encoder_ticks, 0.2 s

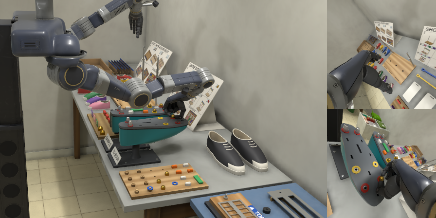R joints -18 71 22 24 16 -110 -110, 552 18 153, -3 4 -100, -62 79 5, 8, tips 18 31 106, 18 63 108, 6 43 74, -10 40 66, -22 39 59. L joints 56 100 -57 54 44 -104 53, 540 559 429, -1 0 -100, -34 -94 0, 96, tips 15 12 123, 21 -106 124, 4 -106 125, -13 -107 122, -28 -104 102. Torso joints 643. Base. Camera -42 -1451 753, 33 88 -33, 94 -33 6
1839,2861,2297,2318,2233,791,793,8,18,31,106,18,63,108,6,43,74,-10,40,66,-22,39,59,2688,3188,1398,2667,2544,867,2655,96,15,12,123,21,-106,124,4,-106,125,-13,-107,122,-28,-104,102,643,0,0,2048

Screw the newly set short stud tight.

1835,2848,2302,2344,2235,789,813,3,18,34,106,18,58,108,6,43,74,-10,40,66,-21,39,59,2688,3188,1398,2667,2545,867,2655,96,15,12,123,21,-106,124,4,-106,125,-13,-107,122,-28,-104,102,643,0,0,2048
